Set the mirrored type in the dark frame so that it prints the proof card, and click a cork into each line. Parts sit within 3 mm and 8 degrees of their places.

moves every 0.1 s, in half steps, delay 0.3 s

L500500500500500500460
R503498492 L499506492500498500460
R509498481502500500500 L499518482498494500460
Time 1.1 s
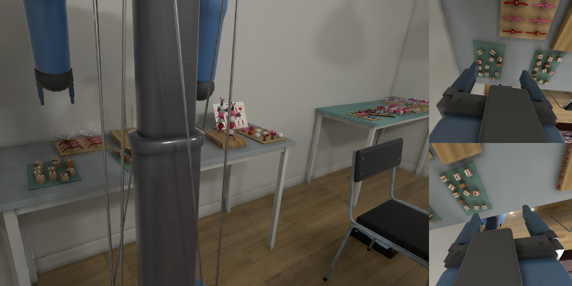C520 R454572557500600500586500552094e491537491 L348568523500600500586500552094e386530456

R520498461 L494540461498486500500
R532498438504500503500 L487564439498476500460
R544496416 L484588421500470500460
R553496395 L482604406502464500469
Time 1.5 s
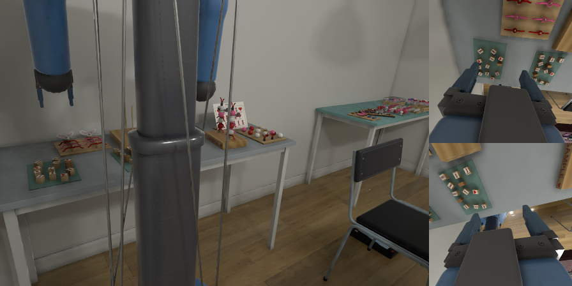C520 R456572553500600501586500552094e494538486 L347573519500600499582500557077e388532453

R558498386498500500500 L482612406502464500500
R560498386496500497500 L485614415500468502500
R555498397496500497500 L488604433500474502500
R546500416 L491590454500480502500
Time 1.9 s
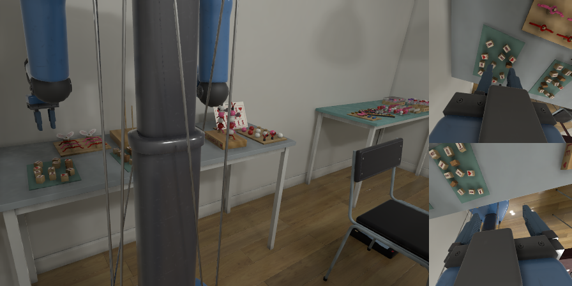C520 R468571531499600502586500552094e506536464 L343595500501600500565500576032e393536438

R532500440 L494566475500488500500
R520500461498500500500 L496542489
R509500481 L498520498
R503500494 L500506500500500502500
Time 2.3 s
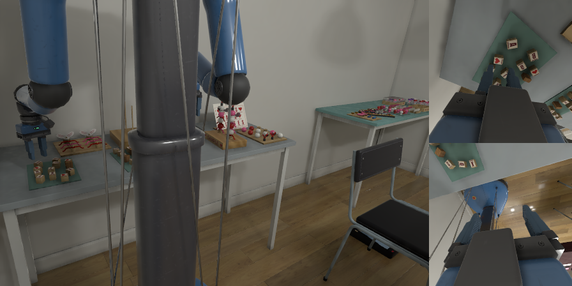C520 R478571512500600501586500552094e518528445 L341615489501600500552500585032e395537434

hold
hold
hold
hold
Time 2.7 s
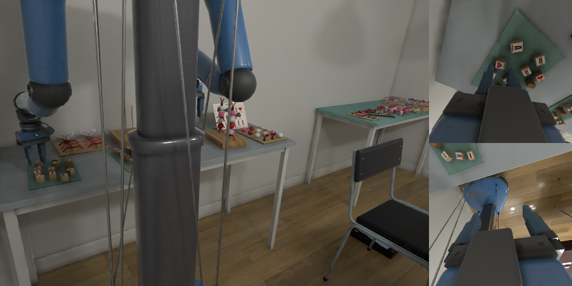C520 R479571510500600500586500552094e520527442 L341618488500600500552500585032e395537434

hold
L498510502
L496520501
L496524501
L498524500
L500520500
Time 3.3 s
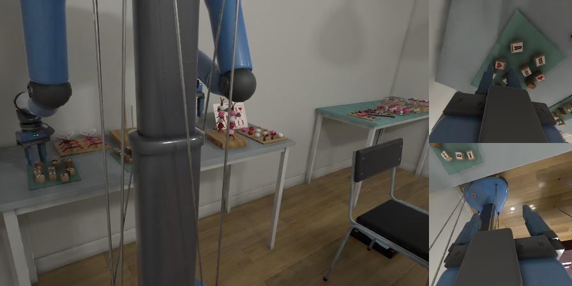C520 R479571510500600500586500552094e520527442 L341619488500600500552500585032e394537435

L500514500
hold
hold
hold
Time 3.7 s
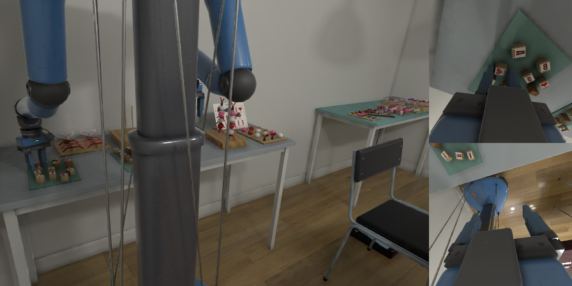C520 R479571510500600500586500552094e520527442 L340624489500600500552500585032e393536436

L500500500500502500486
hold
hold
hold
hold
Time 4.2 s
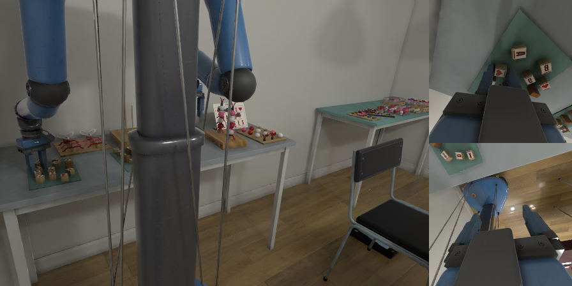C520 R479571510500600500586500552094e520527442 L340625489500600500553500585032e393536436

hold
hold
L500500500500500500494
L500492500
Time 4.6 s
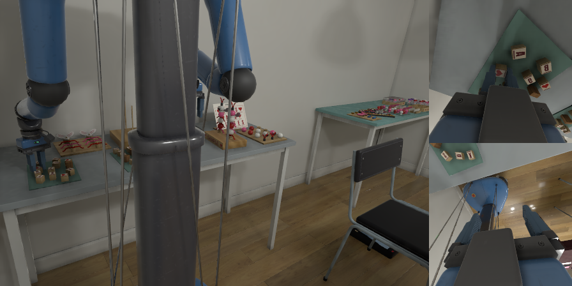C520 R479571510500600500586500552094e520527442 L340625489500600500553500585023e393536436

L500478500
L497454506500506500500
L491424517500518500500
L484404538500538498500
L472394560500562498500
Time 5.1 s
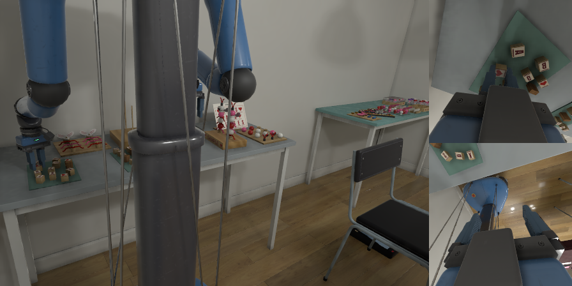C520 R479571510500600500586500552094e520527442 L340619489500600500555500584023e394537435

L464390577500578500500
L461392583500584500500
L460398585500588500500
L458400585500590500500
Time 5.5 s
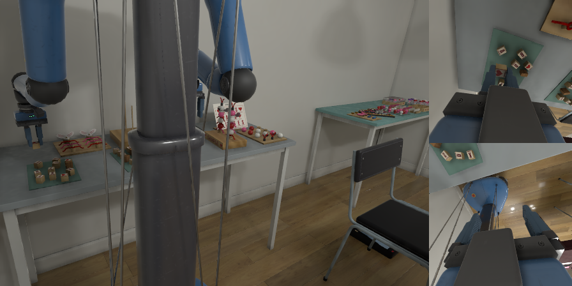C520 R479571509500600500586500552094e520527442 L334596501500600500585500553023e388535442

L462408577500582500500
L469420568500572500500
L476438553500556500500
L485458534500536500500
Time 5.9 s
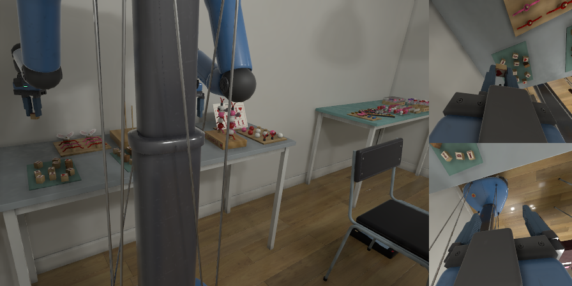C520 R479571510500600500586500552094e520527442 L325574520500600500599500489023e376526459

L491478519502520500500
hold
R500500498
hold
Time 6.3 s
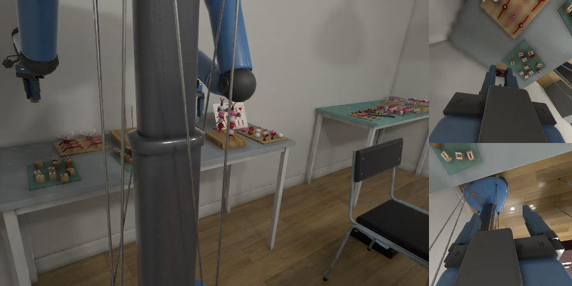C520 R479571510500600500586500552094e520527442 L321564528500600500591500459023e371520467

hold
B501498499
L500500500498500500500 B502494498
B504487496
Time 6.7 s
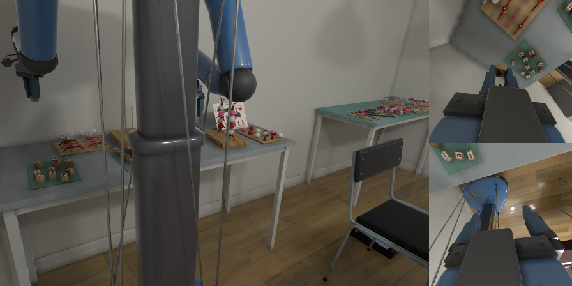C520 R479571509500600500586500552094e520527442 L321564528500600501591501459023e371520467

B507479494
B509472491
B511466489
B513460487
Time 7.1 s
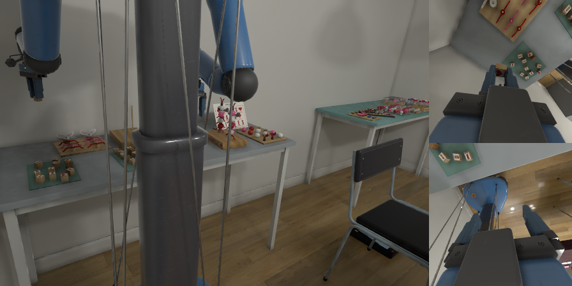C520 R483570513500600500586500551094e524527446 L325564533500600500591500458023e374519472

L504498503 B514455486
B515451484
B517446482
B518442481
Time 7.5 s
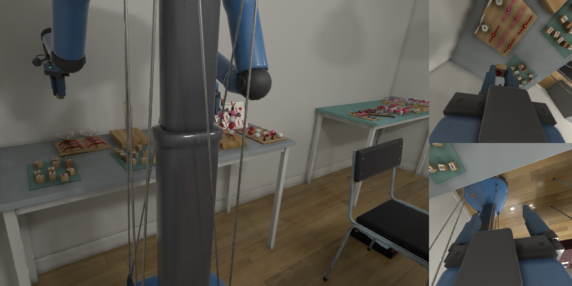C520 R499571526500600500588500547094e536527457 L342564553500600500589500454023e388519489

B519439481
B520437480
B520435479
B520433478
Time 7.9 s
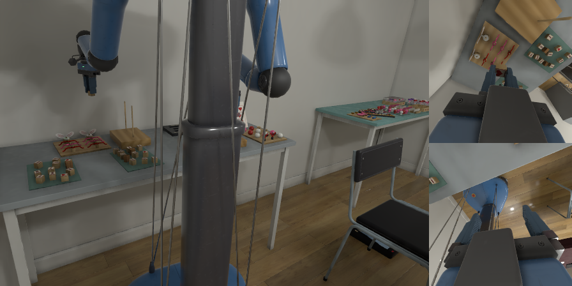C520 R522571544500600500591500542094e556527473 L367564580500600500586500449023e410519514

B521433478
B521434479
B520436479
B519438480
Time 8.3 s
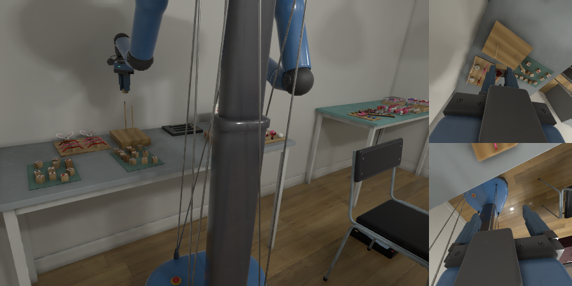C520 R551571563500600500593500536094e579527489 L398564609500600500582500443023e436519540

B519440481
B518444482
B516448483
B515452484
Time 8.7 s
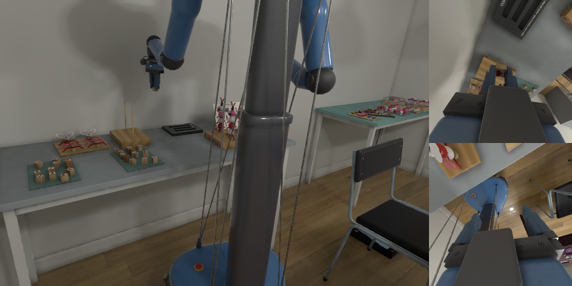C520 R579571579500600500595500530094e602527504 L429564635500600500579500438023e463519563

B514457486
B512463488
B510469490
B508476492
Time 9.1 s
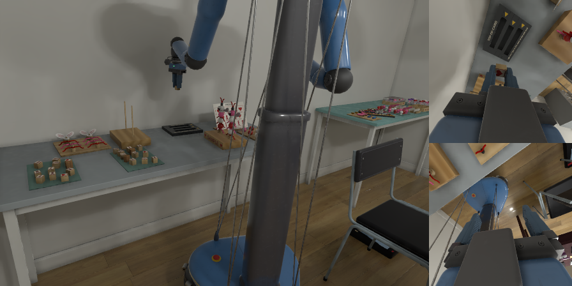C520 R601571590500600500597500525094e620527514 L455564653500600500576500434023e484519580

B506483494
B503489496
hold
hold
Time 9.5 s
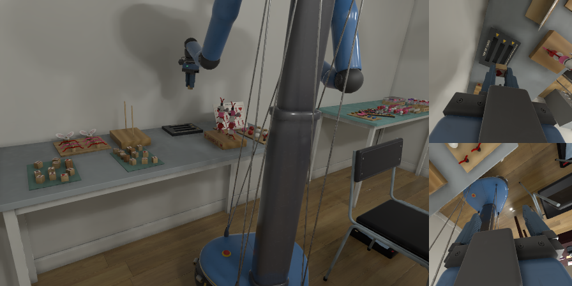C520 R613571596499600500597501523094e630527519 L469564663499600500574500433023e496519589

hold
hold
hold
hold
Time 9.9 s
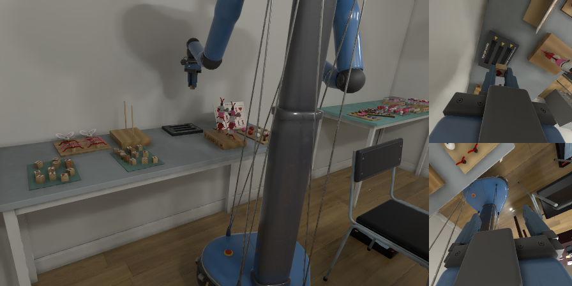C520 R614571595500600500597500522094e631527519 L469564663500600500574500432023e497519589

hold
hold
hold
hold
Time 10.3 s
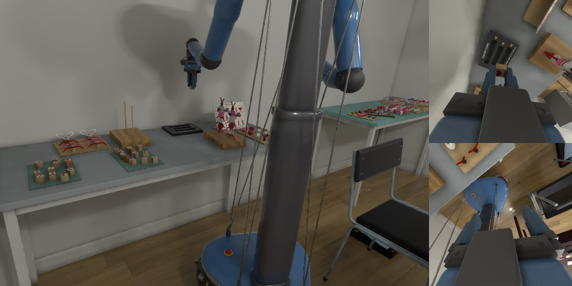C520 R614571596500600500597500522094e631527519 L470564663500600500574500432023e497519589

R498502500 L498502500
R500512500e500512500 L500512500e500512500
R502524500e500526500 L502524500e500526500
R502536500e500536500 L502536500e500536500
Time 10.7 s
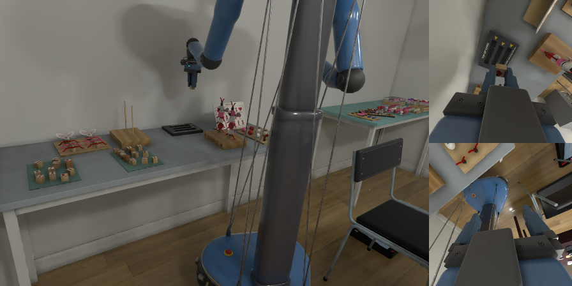C520 R614571596500600500597500522094e631527519 L469564663500600500574500432023e497519589

R500546500e500538498 L500544500e500540500
R500548500e500540498 L500548500e500542498
R500544500e500540500 L500546500e500542500
R500540500e500540500 L500542500e500540500
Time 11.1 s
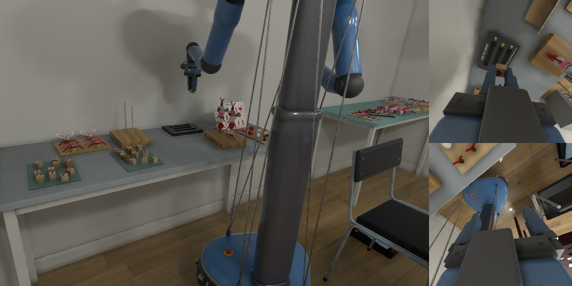C520 R614579596500600500597500522094e631534519 L470573663500600500574500432023e497527589

R500538500e500538500 L500538500e500540500
R500536500e500540500 L500534500e500540500
R500540500e500540500 L500538500e500540500
R500538500e500540500 L500538500e500540500
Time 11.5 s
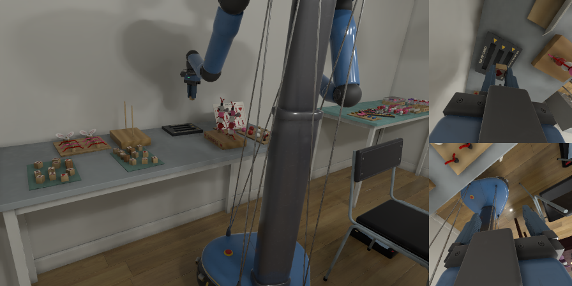C520 R614589596500600500597500522094e631543519 L469582663500600500574500432023e497536589

R500538500e500540500 L500540498e500540500
R500538500e500540500 L500538500e500540500
R500538500e500540500 L500538500e500540500
R500538500e500540500 L500538500e500540500
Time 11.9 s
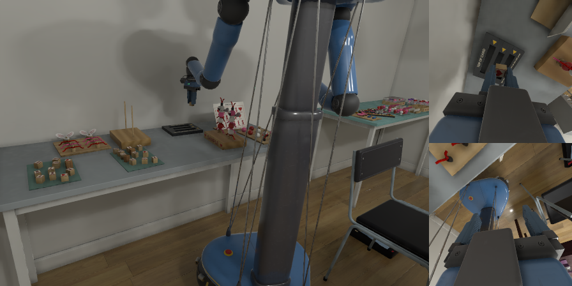C520 R614598596500600500597500522094e631552519 L469591663500600500574500432023e497545589

R500538500e500540500 L500536500e500540500
R500530500e500540502 L500530500e500540502
R500518500e500534502 L500518500e500530502
L500506500
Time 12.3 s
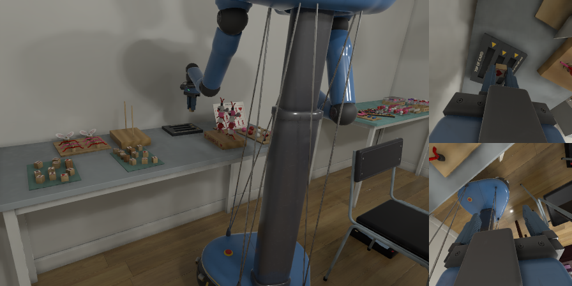C520 R614607596500600500597500522094e631561519 L469600663500600500574500432023e497554589

R500502498
hold
hold
hold
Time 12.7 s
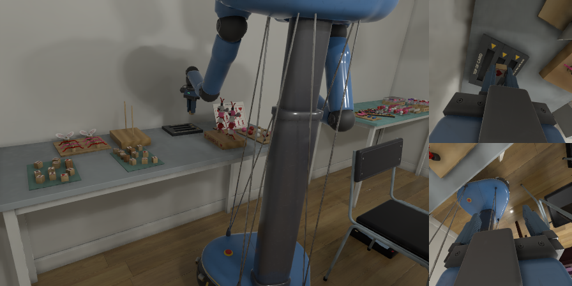C520 R614609596500600500597500522094e631565519 L469602663500600500574500432023e497558589

L495502503500506500500
L493504509500512500500
L485520516500520500500
L480540521500526500500
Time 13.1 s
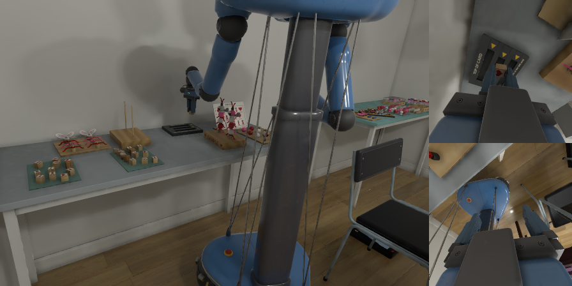C520 R614609596500600500597500522094e631565519 L469603663500600500572500431023e497557590

L480552521500526500500
L483554520502524500500
L488540512502516500500
L495524503
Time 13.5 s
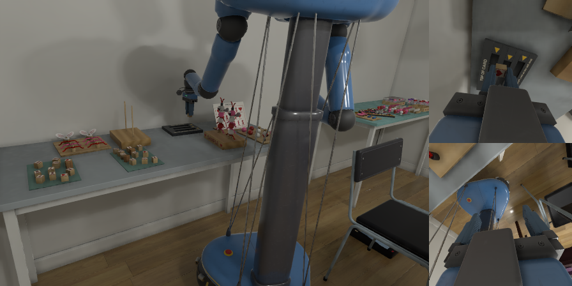C520 R614609596500600500597500522094e631565519 L465610667500600499559499419023e495554594

L500510502502502500500
hold
hold
hold
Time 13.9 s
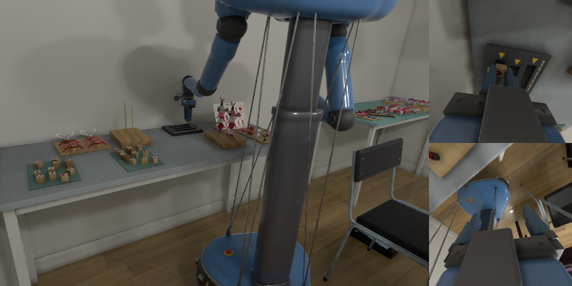C520 R614609596500600500597500522094e631565519 L464617669500600500553500415023e493552595

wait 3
L496502497500498500500
L492506497498496500500
L492510499
L498510502
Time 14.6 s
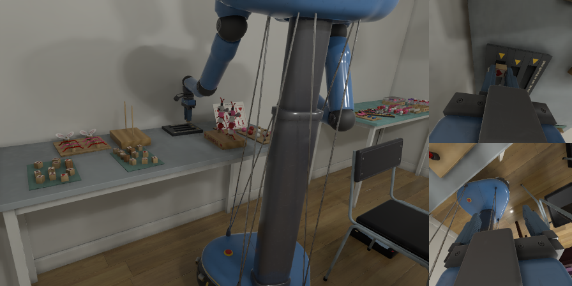C520 R614609596500600500597500522094e631565519 L464617669500600500553500415023e493552595

L500516500
L502520498
L502522500
L504520501
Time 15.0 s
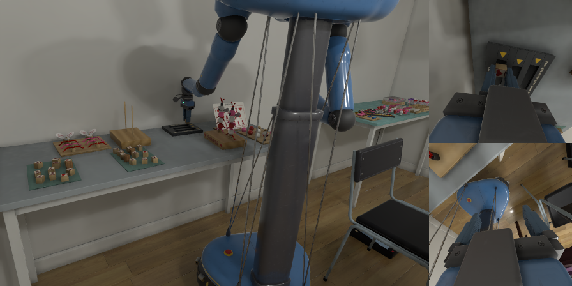C520 R614609596500600500597500522094e631565519 L463619669500600499554499416023e493551596

L506514503
L506506503
hold
hold
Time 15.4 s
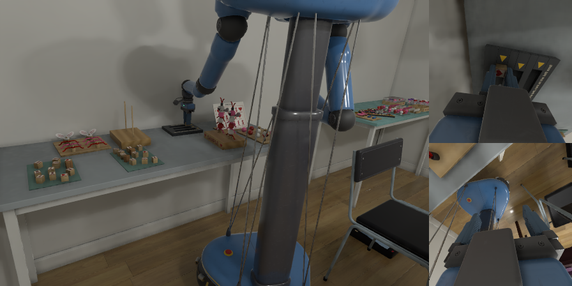C520 R614609596500600500597500522094e631565519 L463624669500600499554500416023e493550597

L500502500500500500510
L500502500500500500509
hold
hold
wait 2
